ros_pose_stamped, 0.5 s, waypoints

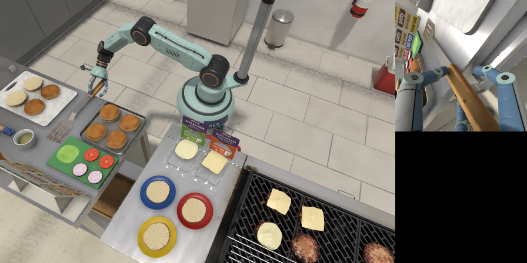R -300 -590 -6, 59 -52 -62, -46 41 -79, 56, tips 0 -36 146, 31 18 146, -31 18 146. Base. Camera 790 -442 1121, -49 24 -84, 35 93 5
pose: {position: {x: -0.3004, y: -0.5905, z: -0.0060}, orientation: {x: -0.370, y: 0.820, z: -0.398, w: 0.179}}
gripper: {position: 0.0561}
thumb: {thumb_x: 0.0000, thumb_y: -0.0363, thumb_z: 0.1462}
index: {index_x: 0.0310, index_y: 0.0177, index_z: 0.1463}
middle: {middle_x: -0.0313, middle_y: 0.0181, middle_z: 0.1465}
base: {forward: 0.0000, left: 0.0000, turn_left: 0.000}

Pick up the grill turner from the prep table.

pose: {position: {x: -0.2983, y: -0.5918, z: -0.0110}, orientation: {x: -0.362, y: 0.802, z: -0.434, w: 0.195}}
gripper: {position: 0.0514}
thumb: {thumb_x: 0.0000, thumb_y: -0.0324, thumb_z: 0.1462}
index: {index_x: 0.0270, index_y: 0.0157, index_z: 0.1463}
middle: {middle_x: -0.0273, middle_y: 0.0161, middle_z: 0.1465}
base: {forward: -0.0001, left: -0.0001, turn_left: 0.000}
